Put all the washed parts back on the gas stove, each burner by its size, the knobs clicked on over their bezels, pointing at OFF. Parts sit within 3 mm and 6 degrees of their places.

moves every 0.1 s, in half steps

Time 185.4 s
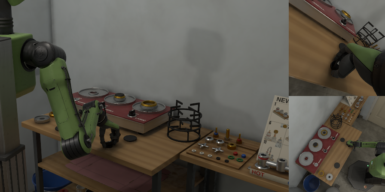C518 R462692652500600500569500572037t515521624i524572626m506573625r490540566e441653560

R500502500t500504500i500495500m500496500
Rt500503500i500495500m500496500
Rt500499500i500494500m501500500
Rt500503500i500499500m501500500
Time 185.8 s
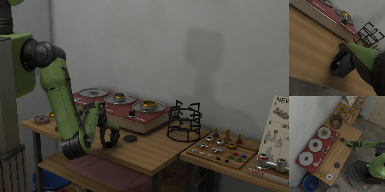C518 R462693652500600500569500572032t515522624i524568626m506570625r490540566e441653560

Rt501508498i500498499m500498499r500500498
Rt501514497i499496498m499495498r500500497
Rt501511498r500500497
Rt501511498i499493499m500494499r500500497
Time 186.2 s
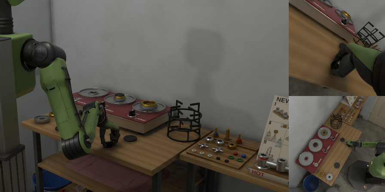C518 R462693652500600500569500572030t515524624i524568625m506570625r490540564e441653560

R500496500r500500497
R500480500500504500500r500500497
R498464500500506500500
R498466500500506500500i499494498r500501497
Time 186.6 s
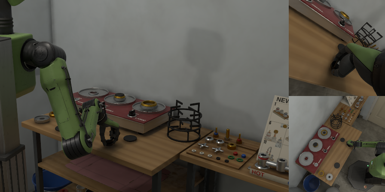C518 R462689652500600500571500571030t515524624i524568626m506570625r490540560e442652560

R500478502500504500500
R500490502
R500496500r500501498
hold
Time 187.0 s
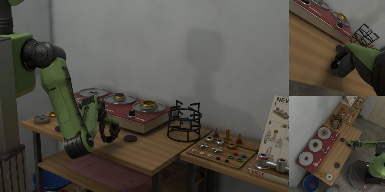C518 R462686652500600500572500569030t515524624i524568625m506570625r490541557e443653561

hold
hold
B500500506
B500500517
B500500531
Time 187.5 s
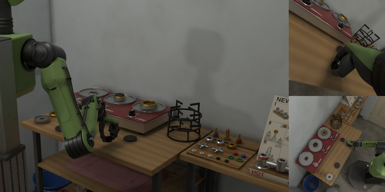C518 R461686653500600500571500570030t515524624i524568625m506570625r490542556e444652563

B500500542
R498500502 B500500553
B500500562
B500500570
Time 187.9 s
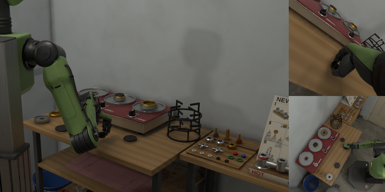C518 R452686664500600500562500579030t515524624i524568625m506570625r490542556e447653574

B500500575
R498500502 B500500579
B500500581
B500500581
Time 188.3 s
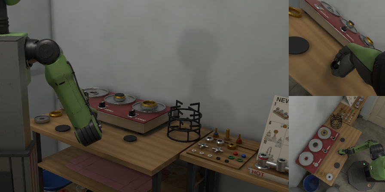C518 R434686681500600500543500590030t515524624i524568625m506570625r490542556e448653593

B500500579
B500500574
B500500568
B500500559
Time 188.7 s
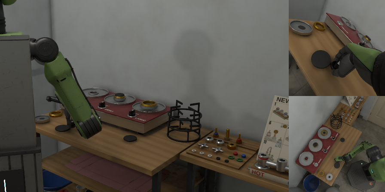C518 R412686694500600500522500598030t515524624i524568625m506570625r490542556e445653610

B500500550
R502498498 B500500539
B500500528
B500500515
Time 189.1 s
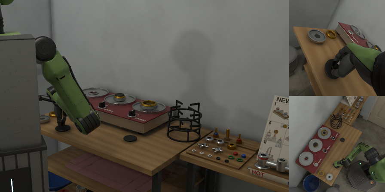C518 R397686699500600500508500600030t515524624i524568625m506570625r490542556e443653619

R502500500
hold
hold
hold
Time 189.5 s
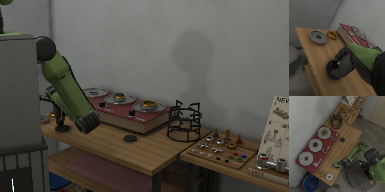C518 R396686699500600500507500600030t515524624i524568625m506570625r490542556e443652620

hold
R501484508500504500500
R502468520502510500500
R504458544502518500500
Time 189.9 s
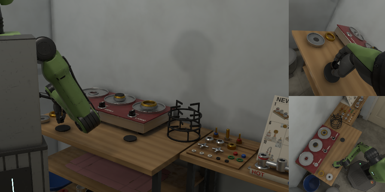C518 R396683701500600501510499599030t515524624i524568625m506570625r490542556e442653623

R507460568502524498500
R509464590500526498500
R512470599500526498500
R514472601500524498500
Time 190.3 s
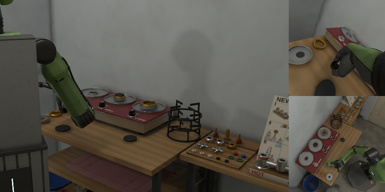C518 R398676718501600501528499596030t515524624i524568625m506570625r490542556e435655640

R516472601500522500500
R516472603500520500500
R516472603500516500500
R516472603500514500500
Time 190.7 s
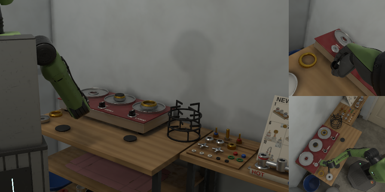C518 R401670742502600500542500591030t515524624i524568625m506570625r490542556e427651659

R518474599500510502500
R517474589502508502500
R513478575
R510484557502502502500
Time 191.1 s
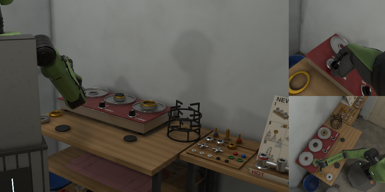C518 R404665760500600500547500588030t515524624i524568625m506570625r490542556e421645673

R508490537
R506494518
R503496506500500500500
Rt500511498i499495499m500495498r500501500
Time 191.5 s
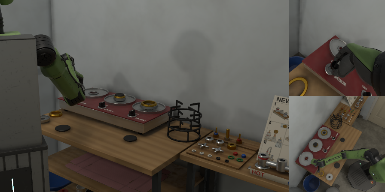C518 R405664763500600500547500588030t515524624i524568625m506570625r490542556e419642677

hold
hold
hold
hold
R500512500
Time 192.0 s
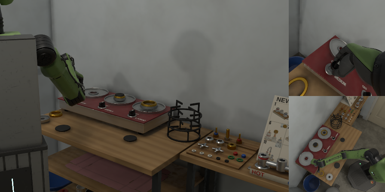C518 R405664763500600500547500588030t515524624i523568625m506570625r490543556e419642677

R500524500
R500530498
R500530498500498500500
R498524500
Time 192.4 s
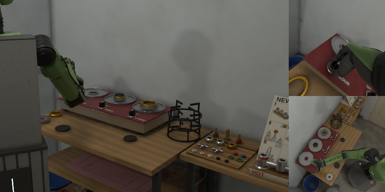C518 R405669763499600500547500588030t515524624i523568625m506570625r490543556e419644675

R498516500500498500500t501508498i500496499m500496499
R500510500t500503500i500499500m500499500
Rt500499500i500501500m500501500
R500502500t500498500i500502500m500502500
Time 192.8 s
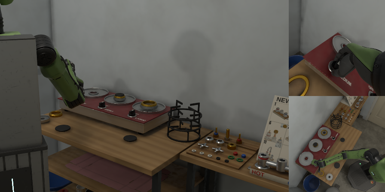C518 R405672763499600500546500589033t515522624i524569626m506571625r490543556e419644674

Rt500497500i500504500m500503500
Rt500496500i500505500m500504500
Ri500505500r500498504
Rm500502500r500497506
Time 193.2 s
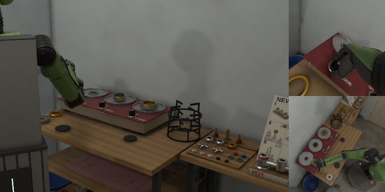C518 R405672763499600500546501589041t514519624i524574626m506575625r490542557e419644674

Ri500502500m500501500r500498507
Rr500500506
Rr500500504
hold
R498498500
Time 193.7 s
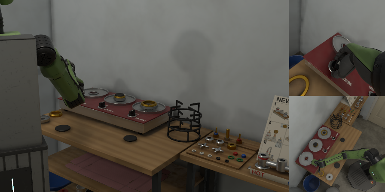C518 R405672763499600500546501589043t514518624i524576626m506575625r490540566e419644674

hold
hold
hold
R500486500t501498500i500502500m500502500
R500472500500502500500t501505500i500495500m500496500
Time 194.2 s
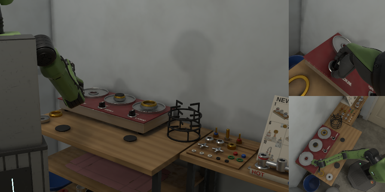C518 R405671763499600500546501589044t515518624i524576626m507576625r490540566e419644675

R500464500t500512500i500488500m500488500
R500468500500502500500t500512500i500487500m500488500
R502478500t500508500i500488500m500491500
R502492500t500504498i500501499m500498498
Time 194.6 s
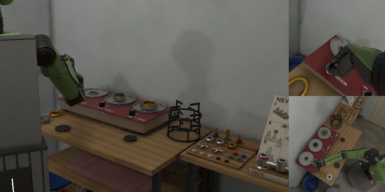C518 R405665763500600500547500588027t515524625i524563626m507569627r490540566e419642677

R500500500500500500500t500508497i499502499m499497497r500501498
Rt501514496i499495498m499492497r500500497
Rr500500497
R500500500t499498502i501498501m500498501r500500502
